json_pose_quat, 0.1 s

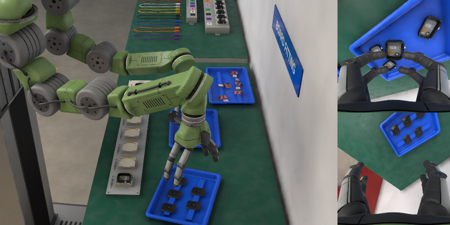R 596 -383 1052, 0 0 -100, 65 76 0, 126, tips 18 -74 147, 18 74 147, -18 74 147, -18 -74 147. L 552 105 858, 13 -6 -99, 46 89 1, 32, tips 18 25 131, 18 -23 131, -18 -18 130, -18 18 130. Base. Camera 653 -1370 1883, -10 83 -55, 99 12 0
{"right": {"position": [0.596, -0.383, 1.052], "rotation": [0.001, 0.347, 0.938, -0.001], "gripper": 0.126, "thumb": [0.018, -0.074, 0.147], "index": [0.018, 0.074, 0.147], "middle": [-0.018, 0.074, 0.147], "ring": [-0.018, -0.074, 0.147]}, "left": {"position": [0.552, 0.105, 0.858], "rotation": [0.069, 0.238, 0.969, -0.014], "gripper": 0.032, "thumb": [0.018, 0.025, 0.131], "index": [0.018, -0.023, 0.131], "middle": [-0.018, -0.018, 0.130], "ring": [-0.018, 0.018, 0.130]}, "base": [0.000, 0.000, 0.000]}

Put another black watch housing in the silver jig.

{"left": {"rotation": [0.069, 0.238, 0.969, -0.013], "gripper": 0.017, "thumb": [0.018, 0.023, 0.129], "index": [0.018, -0.019, 0.129], "middle": [-0.018, -0.020, 0.130], "ring": [-0.018, 0.020, 0.130]}}
